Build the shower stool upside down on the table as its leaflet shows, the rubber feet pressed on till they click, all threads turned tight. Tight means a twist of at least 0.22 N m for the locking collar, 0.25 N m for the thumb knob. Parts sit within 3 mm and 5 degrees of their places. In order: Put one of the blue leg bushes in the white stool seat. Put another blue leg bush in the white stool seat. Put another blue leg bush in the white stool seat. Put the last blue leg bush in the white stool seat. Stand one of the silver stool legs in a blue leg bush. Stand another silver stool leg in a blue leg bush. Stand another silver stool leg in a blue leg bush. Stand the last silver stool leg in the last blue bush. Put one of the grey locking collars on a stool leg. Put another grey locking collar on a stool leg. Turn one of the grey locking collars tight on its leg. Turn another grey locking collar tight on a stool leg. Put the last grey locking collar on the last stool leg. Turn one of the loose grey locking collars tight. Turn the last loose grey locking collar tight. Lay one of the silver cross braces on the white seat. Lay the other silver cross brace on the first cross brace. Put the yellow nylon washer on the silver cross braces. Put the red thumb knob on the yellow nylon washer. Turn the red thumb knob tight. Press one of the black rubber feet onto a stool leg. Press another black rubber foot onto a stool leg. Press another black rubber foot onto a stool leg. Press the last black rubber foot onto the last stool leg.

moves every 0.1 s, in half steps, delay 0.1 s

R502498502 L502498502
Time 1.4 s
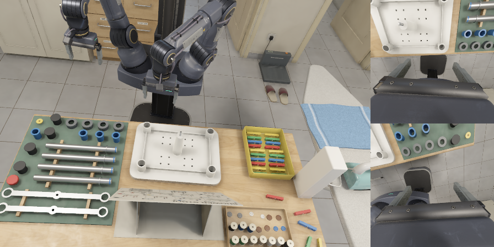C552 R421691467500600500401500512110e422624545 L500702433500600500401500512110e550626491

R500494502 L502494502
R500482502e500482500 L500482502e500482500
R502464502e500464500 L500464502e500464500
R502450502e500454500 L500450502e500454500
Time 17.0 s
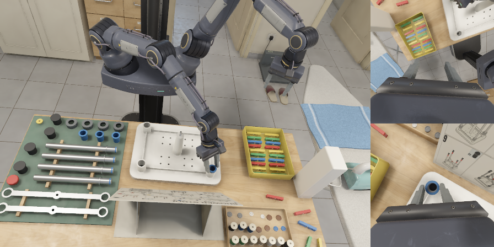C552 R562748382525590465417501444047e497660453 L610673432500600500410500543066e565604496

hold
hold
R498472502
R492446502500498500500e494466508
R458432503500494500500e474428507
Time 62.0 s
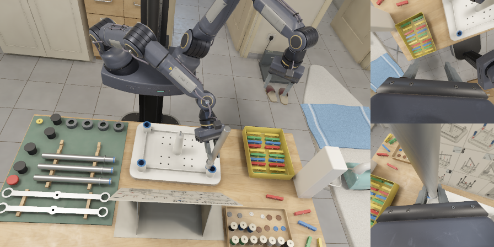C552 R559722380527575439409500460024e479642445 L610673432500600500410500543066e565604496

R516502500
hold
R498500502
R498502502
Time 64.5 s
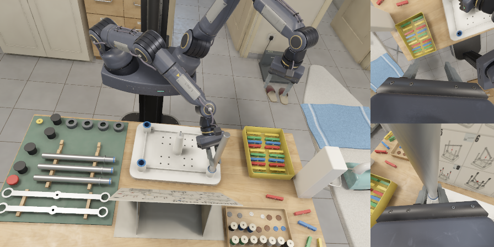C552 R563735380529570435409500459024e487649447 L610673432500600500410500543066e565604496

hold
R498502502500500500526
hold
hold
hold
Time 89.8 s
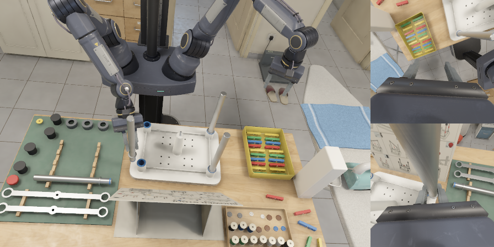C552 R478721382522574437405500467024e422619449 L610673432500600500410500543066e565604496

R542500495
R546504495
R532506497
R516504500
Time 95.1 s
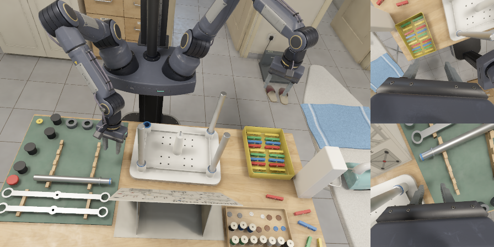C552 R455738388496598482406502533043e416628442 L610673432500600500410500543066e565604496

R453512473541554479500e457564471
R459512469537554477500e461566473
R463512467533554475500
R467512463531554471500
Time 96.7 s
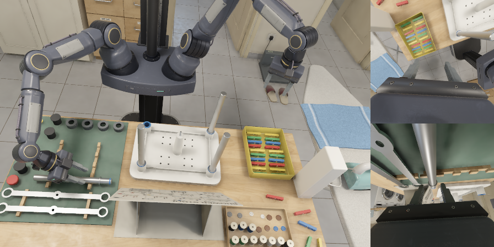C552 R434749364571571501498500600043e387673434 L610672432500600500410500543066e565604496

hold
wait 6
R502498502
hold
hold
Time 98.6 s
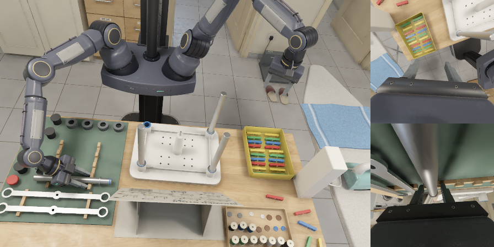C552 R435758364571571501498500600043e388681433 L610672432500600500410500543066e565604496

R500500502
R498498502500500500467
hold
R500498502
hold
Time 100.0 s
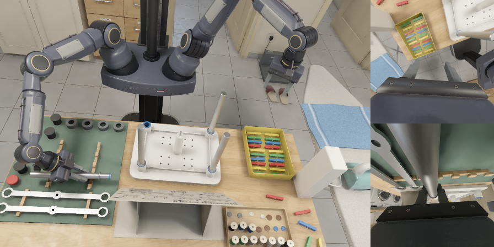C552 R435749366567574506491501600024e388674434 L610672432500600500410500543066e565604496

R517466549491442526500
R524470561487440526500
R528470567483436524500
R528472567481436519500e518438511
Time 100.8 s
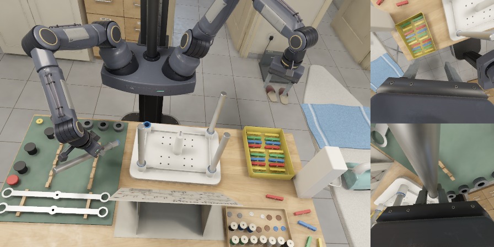C552 R446738389523594525417505556024e398648435 L610673432500600500410500543066e565604496

R532474555468440507500
R536474555466440505500e505444536
R536472553464442503500e503448538
R539472549464444501500e505450540
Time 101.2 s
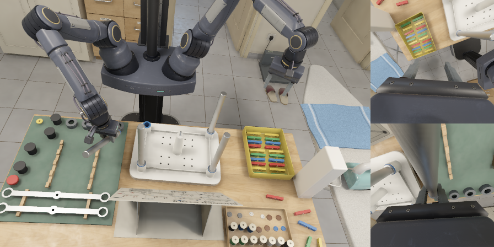C552 R454732400509599509401508513024e401635442 L610673432500600500410500543066e565604496

R543472549462446499500e507450542
R546472551460446495500
R547470549458446493500
R551470550458446489500
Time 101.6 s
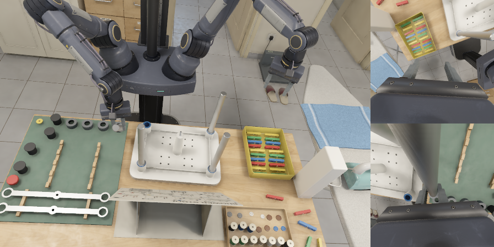C552 R463727410511598484404506471024e402624451 L610673432500600500410500543066e565604496

R552468552460448485500
R551472550463450481500
R547474549467452479500e497478536
R541482543475456479500e483498518
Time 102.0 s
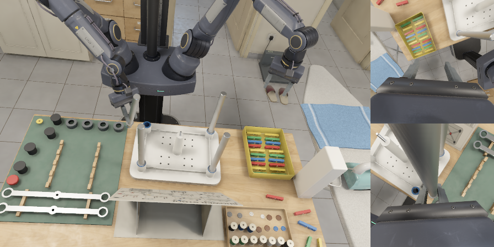C552 R474721420532588464423502437024e404615462 L610673432500600500410500543066e565604496

R533490537481460481500e466518497
R523498527484466484500e455536483
R516504516488472486500
R508510508492480490500
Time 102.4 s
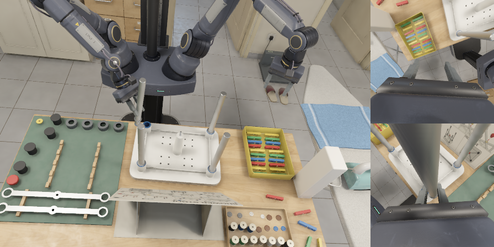C552 R481719427552578464442500418024e398617463 L610673432500600500410500543066e565604495

R502512504496488494500
hold
R500502502
hold
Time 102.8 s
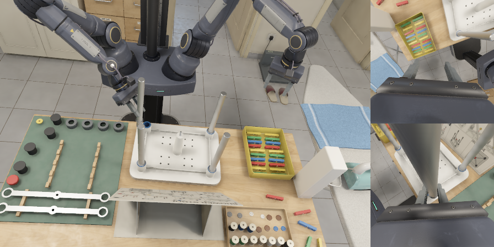C552 R482721427557575466449500414024e392624459 L610672432500600500410500543066e565604496

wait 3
R498498502
hold
hold
R498500502
hold
hold
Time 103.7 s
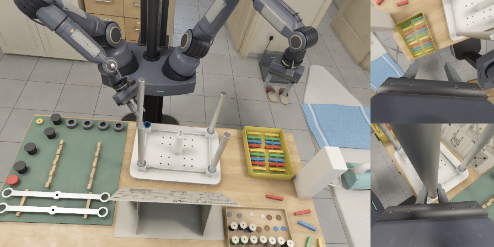C552 R482722427557575466449500414024e392625458 L610673432500600500410500543066e565604496

hold
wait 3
R520498515498500498500
R539500525
R541504527
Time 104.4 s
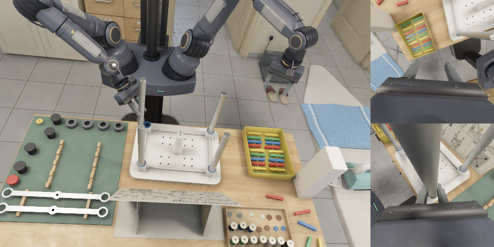C552 R484722429558574466449500414024e391626457 L610672432500600500410500543066e565604496

R529506521
R516504512
R504502506
R498502502
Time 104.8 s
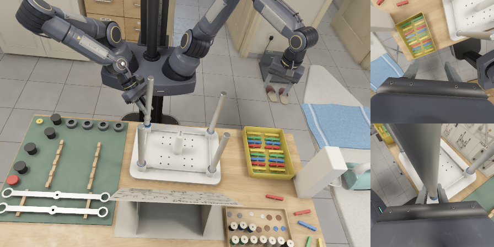C552 R490723432558574466449500414024e394632449 L610673432500600500410500543066e565604496

R498504502
R500504502
hold
R498500502498500498500
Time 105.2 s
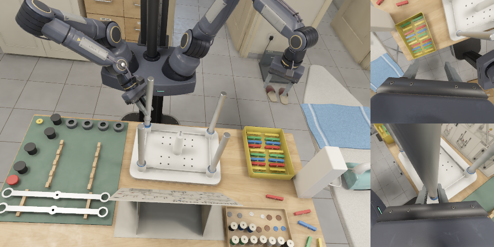C552 R490724432558574466449500414024e394633448 L610673432500600500410500543066e565604496

R498502502
R496504504496500496500e490516494
R494504504496500494500e484524494
R494504504e480528493
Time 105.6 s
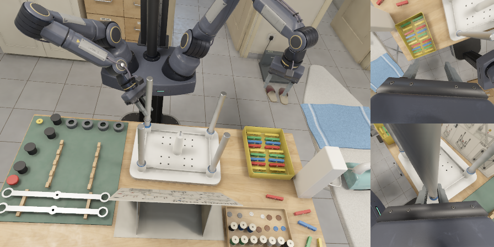C552 R490725432559572464449499414024e393636447 L610673432500600500410500543066e565604496

R496504504498500496500e484526494
R498504504
R498502504
hold
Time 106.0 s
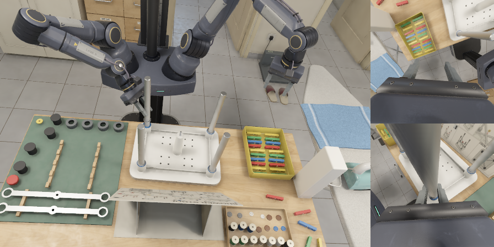C552 R489726433561570463449500414024e389641446 L610673432500600500410500543066e565604496

R498500502
hold
hold
R500512502
R500524502
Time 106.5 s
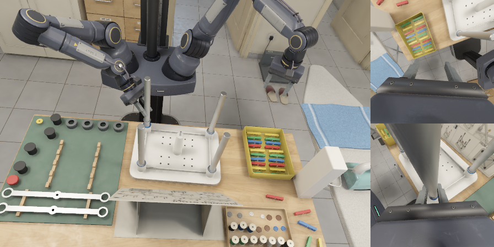C552 R489726433561570463449500414024e389641445 L610672432500600500410500543066e565604496

R498530502
R498530502
R498528502
R500522502e492542486
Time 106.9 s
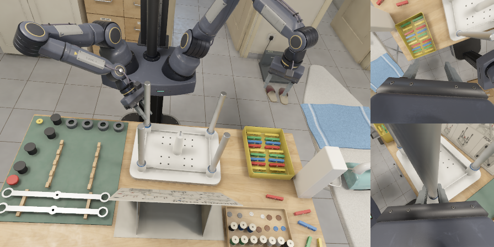C552 R489733433561570464449500414024e388650441 L610673432500600500410500543066e565604496

R500512504
hold
hold
R498504502502500500526
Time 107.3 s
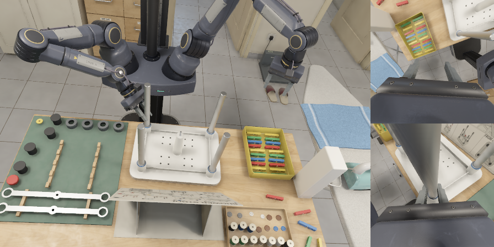C552 R489735433561570463449499414024e387655439 L610673432500600500410500543066e565604496

hold
hold
hold
hold
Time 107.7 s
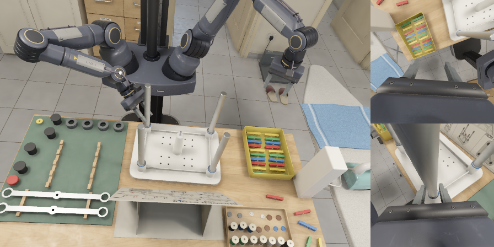C552 R489735433561570464449500414041e386655439 L610673432500600500410500543066e565604496

hold
hold
hold
R478492515e469506519
R453486525500504502500e447500540
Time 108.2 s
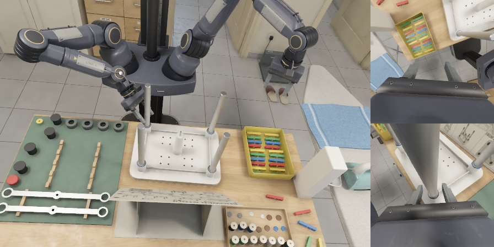C552 R489735433561570464449500414050e387656439 L610673432500600500410500543066e565604496

R436494510502518504500e451492543
R434508486506534510518e475490525
R437522464508548516500e506496496
R441530454511558520500
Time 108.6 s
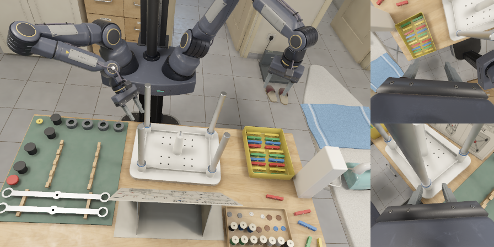C552 R476735433550574456435499424050e378655447 L610672432500600500410500543066e565604496

R449528454509564520500
R453528459505568520500
R455526465502568516500
R457522469498568514500
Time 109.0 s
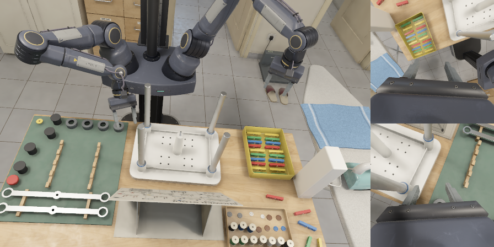C552 R465741424517582445408492460068e386657439 L610673432500600500410500543066e565604496

R457522473492568512500
R461522481488568508500
R466520501484568502500
R471516525482566497500e581532464
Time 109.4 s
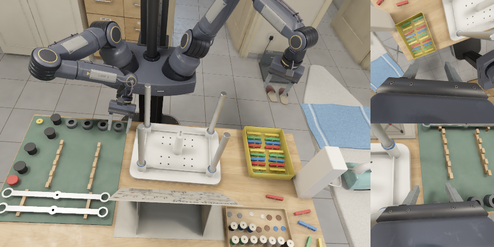C552 R456746419483579441401486510068e398666429 L610673432500600500410500543066e565604496

R483510547480560491500e599504469
R492506556478558489500e609494473
R496506554482554491500e607494483
R497506544488548494500e584496493
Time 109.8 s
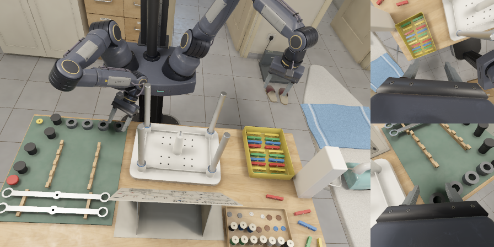C552 R453748428462572442414496551068e417670422 L610673432500600500410500543066e565604496

R495508532494540496500e530528493
R495510520498532498500e482580493
R496512510500522500500e472588495
R496514504500512500500e482558501
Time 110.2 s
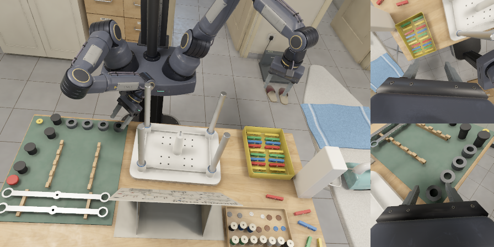C552 R453750434449571452431500573068e425677420 L610673432500600500410500543066e565604496

Re494524502
hold
hold
hold
hold
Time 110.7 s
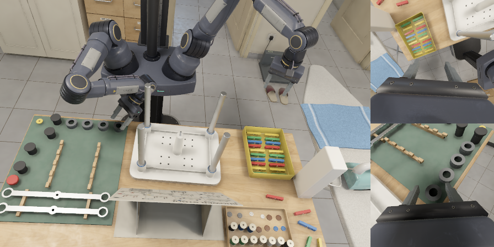C552 R453752434447571453434499575068e423684421 L610673432500600500410500543066e565604496

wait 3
R500518502e500524502
R502538504e500542502
R500542506e504544504
R500534504e502534504
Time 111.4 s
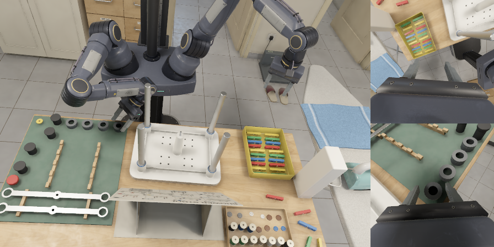C552 R453757434447571454434499575068e423688421 L610672432500600500410500543066e565604496

R500520504
hold
hold
R498500502500502498465
hold
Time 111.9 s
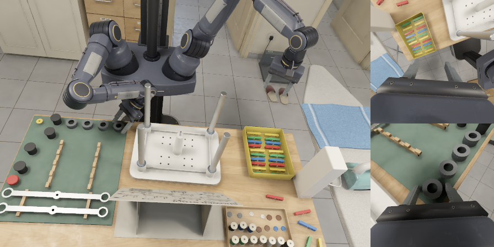C552 R453760435447571453434499575068e423693421 L610673432500600500410500543066e565604496

R498498500500500500500
hold
hold
hold
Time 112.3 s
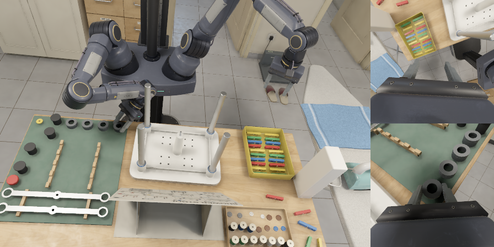C552 R453760435447571454434500575049e423693421 L610673432500600500410500543066e565604496

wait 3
R498472500e502474498
R496440500e502440496
R488404498498502502500e494402498 Le500498498
R478382495498504504500e492360508
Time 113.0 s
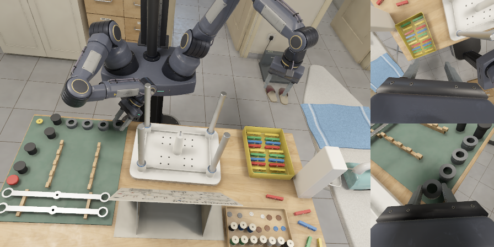C552 R453754434447571454434500575049e423687421 L610673432500600500410500543066e565604496

R474364491500506508500e493314528
R474360491502512512500e494294556
R478358491504518512500e495296586
R484356494504522512500e495314608
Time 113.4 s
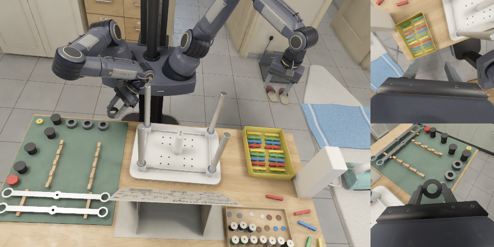C552 R448728433442568456437497578049e421652426 L610673432500600500410500543066e565604496

R492360496506526512500e502348616
R502358496508528510500e512374618
R518368499512526508500e525410601
R534378499514524506500e540436579
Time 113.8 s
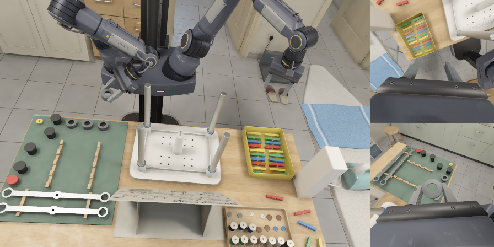C552 R447699431430565470453488587049e422618450 L610673432500600500410500543066e565604496

R552400500514522502500e556462552
R566426500514516500500e567480528
R586448497514508498500e586492517
R602466491514502496500e602500515
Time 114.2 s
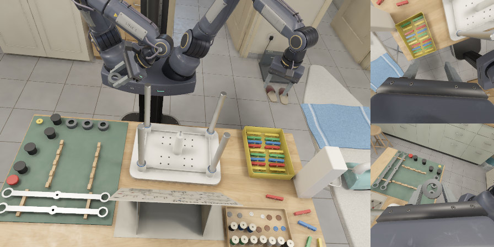C552 R457677431426566489467478592049e433609462 L610673432500600500410500543066e565604496

R623482482514492492500e616510515
R629498476512480490500e617520520
R633508466508466488500e611526521
R629514460502456488500e594534511
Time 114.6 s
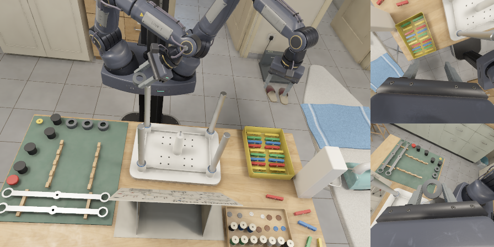C552 R483673426429570493461470587049e456610465 L610673432500600500410500543066e565604496

R630518450498444488500
R626518444494436488500
R616514443490432486500
R610512443488430486500
